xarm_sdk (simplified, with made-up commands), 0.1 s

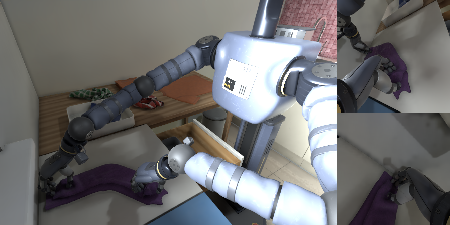R 748 -101 146, 0 0 -100, 100 -1 0, 31, tips 15 26 124, 21 73 126, 4 70 125, -13 70 121, -28 72 110. L 491 41 146, 1 -1 -100, -55 84 -1, 42, tips 15 -19 125, 21 -75 125, 4 -76 125, -12 -76 121, -28 -77 109. Base. Camera 648 402 677, -44 -73 -52, -86 51 2
right.set_servo_cartesian([748.2, -101.3, 145.7, 179.9, 0.1, 89.4])
right.set_gripper_position(276)
right.move_thumb(15.1, 25.8, 124.4)
right.move_index(20.7, 73.5, 125.6)
right.move_middle(3.9, 70.5, 125.0)
right.move_ring(-12.8, 69.6, 121.3)
right.move_little(-27.8, 71.9, 109.8)
left.set_servo_cartesian([490.9, 40.7, 146.1, -179.2, 0.1, -146.8])
left.set_gripper_position(370)
left.move_thumb(15.1, -18.6, 124.6)
left.move_index(21.0, -75.2, 125.4)
left.move_middle(4.1, -75.5, 125.5)
left.move_ring(-12.4, -75.9, 121.4)
left.move_little(-28.0, -77.5, 109.1)
base.move(0.0, 0.0, 0.0)

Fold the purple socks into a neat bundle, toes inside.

right.set_servo_cartesian([750.3, -100.8, 146.0, 179.9, 0.1, 89.4])
right.set_gripper_position(338)
right.move_thumb(15.2, 20.1, 124.9)
right.move_index(20.7, 73.4, 125.7)
right.move_middle(3.9, 73.3, 125.5)
right.move_ring(-12.8, 73.5, 121.2)
right.move_little(-27.7, 75.7, 109.7)
left.set_servo_cartesian([488.8, 45.1, 146.5, -178.3, 0.1, -146.7])
left.move_thumb(14.8, -18.4, 124.7)
left.move_index(21.1, -75.7, 125.5)
left.move_middle(4.1, -75.5, 125.3)
left.move_ring(-12.4, -75.2, 121.5)
left.move_little(-27.9, -77.5, 109.1)
